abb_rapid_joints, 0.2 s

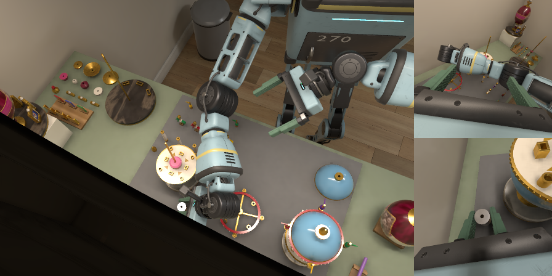R joints 75 25 -48 50 10 -101 105, 601 -462 49, -5 -68 -73, -100 8 0, 30. L joints 118 3 -89 106 -127 45 -124, 398 -232 342, 34 -80 -50, -92 -38 -1, 110. Torso joints 468. Base. Camera 791 -258 1051, -39 -14 -91, -14 99 -9
T_ROB_R: MoveAbsJ [74.6,25.3,-48.3,50.3,10.1,-101.1,105.1], vmax, fine, tool0;
T_ROB_R: g_MoveTo 29.8;
T_ROB_L: MoveAbsJ [118.4,3.1,-88.6,106.3,-126.6,44.9,-123.9], vmax, fine, tool0;
T_ROB_L: g_MoveTo 110.0;
Set_torso [467.9];
Set_base [0.0,0.0,0.0];

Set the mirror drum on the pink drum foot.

T_ROB_R: g_MoveTo 19.7;
Set_base [-0.2,0.1,0.0];
